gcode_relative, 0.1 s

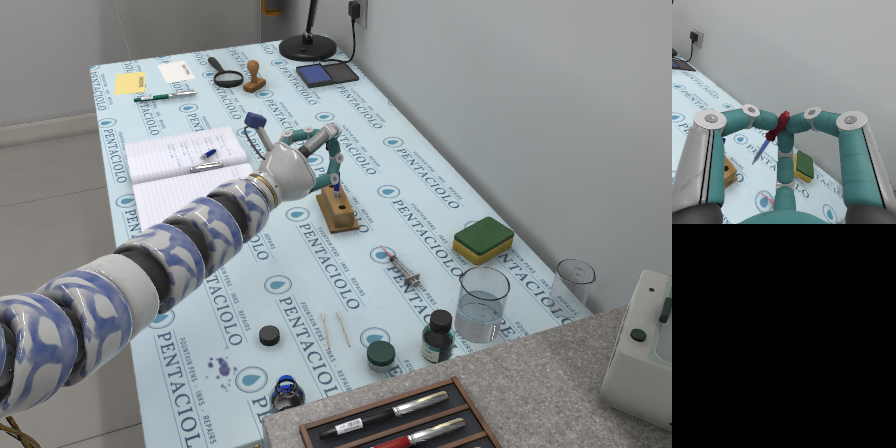R 550 353 233, 68 72 11, 73 -68 -3, 8, tips 0 -16 132, 9 6 131, -7 6 132. Camera 484 -490 723, 7 79 -62, 100 -8 0

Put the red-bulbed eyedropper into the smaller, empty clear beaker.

G91 G1 X4.7 Y20.1 Z-3.4 A-0.4 B1.2 C0.5 S5.2
